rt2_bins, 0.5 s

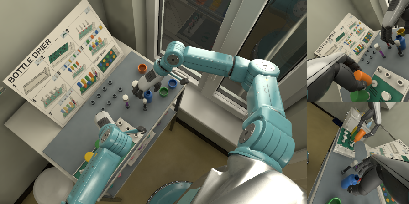R 441 -340 81, 0 0 -100, 56 83 0, 47, tips 15 16 125, 22 78 126, 4 78 126. L 470 -130 139, 0 2 -100, -93 37 1, 29, tips 15 -23 125, 21 -67 126, 4 -68 125. Base. Camera 216 -3 1035, 18 -31 -93, -85 -53 1

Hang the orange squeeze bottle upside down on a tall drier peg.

0 128 128 111 128 128 128 130 128 128 128 128 128 128 128 128 128 128 128 102 128 128 128 217 128 128 128 128 128 128 128 128 128 128 128 128
